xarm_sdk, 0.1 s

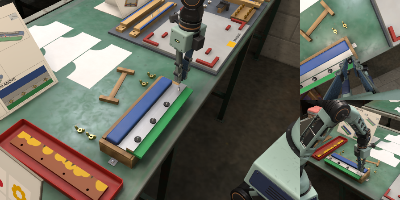R 466 -1 933, 0 0 -100, 6 -100 0, 18. Base. Camera 12 571 1520, 51 -49 -70, -65 -75 5
arm.set_servo_cartesian([466.4, -1.0, 933.0, 179.8, -0.2, 3.5])
arm.set_gripper_position(109)
base.move(0.0, 0.0, 0.0)

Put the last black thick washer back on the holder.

arm.set_servo_cartesian([451.9, 15.7, 927.3, 180.0, 0.3, 2.5])
arm.set_gripper_position(0)
